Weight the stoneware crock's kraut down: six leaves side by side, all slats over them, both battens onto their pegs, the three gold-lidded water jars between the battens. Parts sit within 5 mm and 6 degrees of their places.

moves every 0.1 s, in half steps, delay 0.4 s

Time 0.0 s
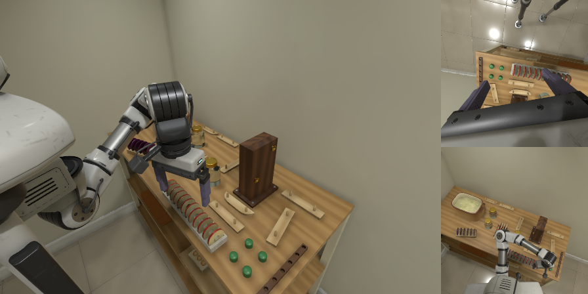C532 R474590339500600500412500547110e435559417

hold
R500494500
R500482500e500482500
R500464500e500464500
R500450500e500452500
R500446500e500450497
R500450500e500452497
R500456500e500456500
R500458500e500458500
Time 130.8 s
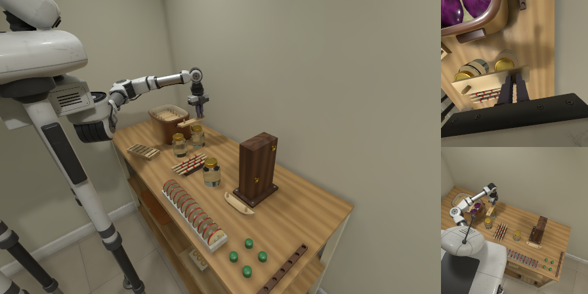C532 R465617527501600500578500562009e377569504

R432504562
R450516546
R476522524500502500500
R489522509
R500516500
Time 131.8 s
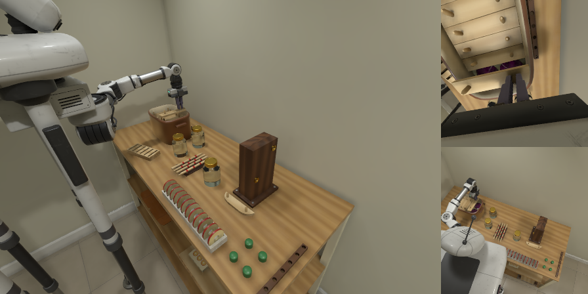C532 R434616555501600500579500562009e362570502

R507532495497498500500
R506548497
R501550499
R500546500
R500538500
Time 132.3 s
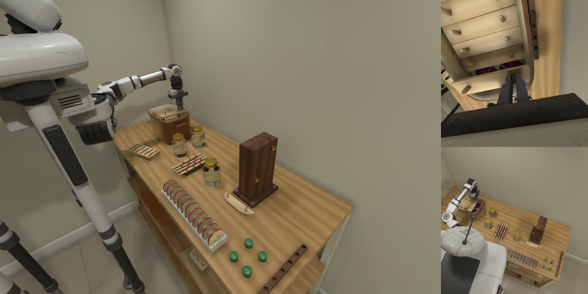C532 R435620555500600499578500562009e363572502

R499528501
R497520503
R496514504
R496510504500500500510
R497506503500500500508
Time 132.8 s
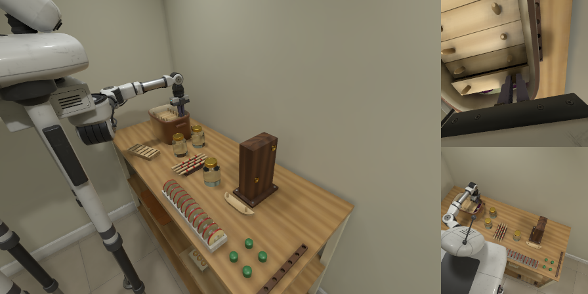C532 R435630555501600498578500562009e362577502

R499504501
hold
hold
hold
hold
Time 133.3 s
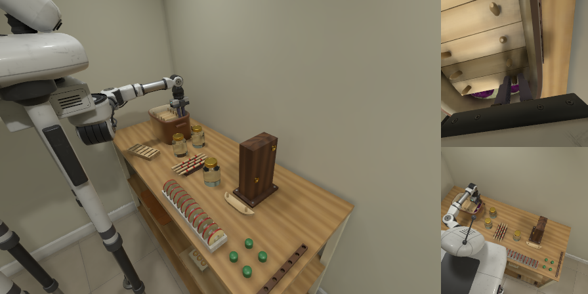C532 R435633556501600498578500562018e362578502

hold
R500480500
R501456499
R504436490
R512432475500504500500
R526436445500526500500e493478496
R540446415500552500500
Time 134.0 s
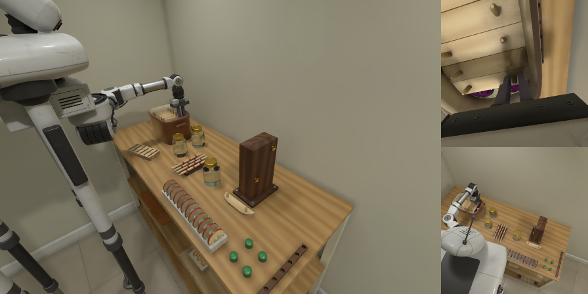C532 R435631556501600499578500562017e362578502

R545460398500572500500
R545472398500580500504
R541484405499584499500e501484499
R540488412500584497506e503470497
R536492419499584499500
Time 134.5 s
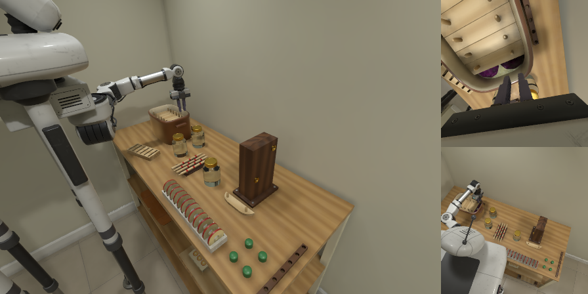C532 R441615541500600499593500537017e361570501

R535492423499584499500
R534496428499584499500
R532498429500584500504
R531498431500584500500
R530498432499584499500
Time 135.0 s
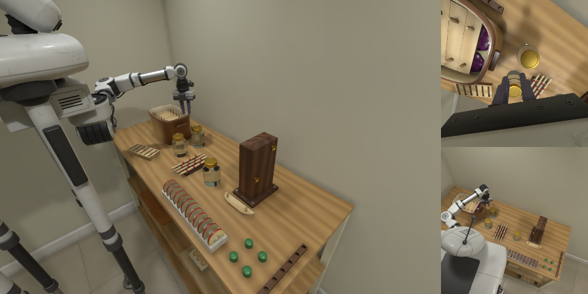C532 R450612521500600499596499472023e362566501

R528500436499584499500e524502506
R528500436501584499504e523478502
R528500436501584499500e527482503
R528502436500584500500e533498506
R527504438497584500500e537510507
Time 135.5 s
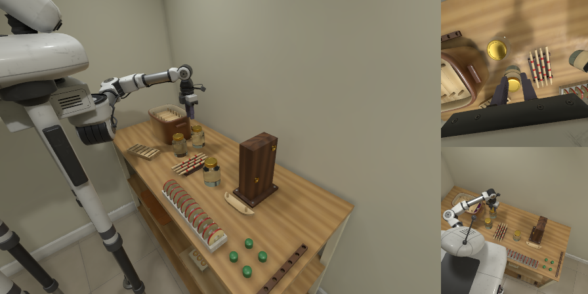C532 R457611503500600499553499415027e367567502

R527504441499584499503e538510505
R526502439500584500500e540514507
R527504438500586500500e543514507
R527506438500586500500e547514505
R529506439500584500500
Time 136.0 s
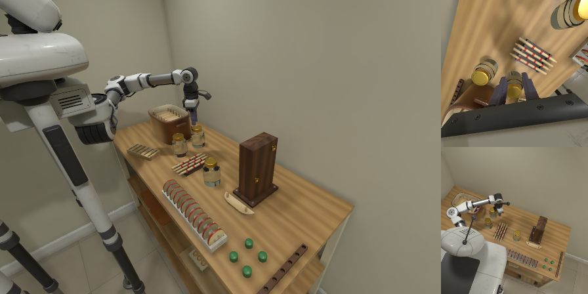C532 R465611486500600499476499403034e377566504

R529506439500584500500
R530506438500584500500
R528508436499584499500e549478494
R528510434499584499500e551476492
R528510434500584500500
